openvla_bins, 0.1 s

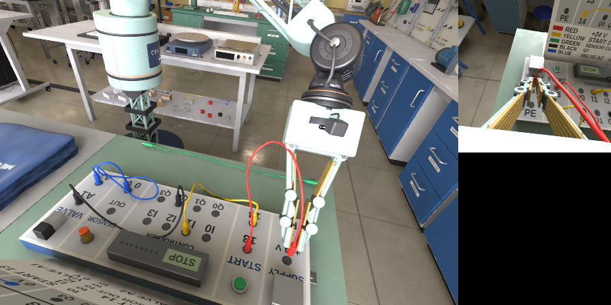R 123 155 445, -21 98 5, -96 -22 15, 11. Camera 1279, 8 -79 -61

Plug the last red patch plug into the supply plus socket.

128 128 128 128 128 128 8
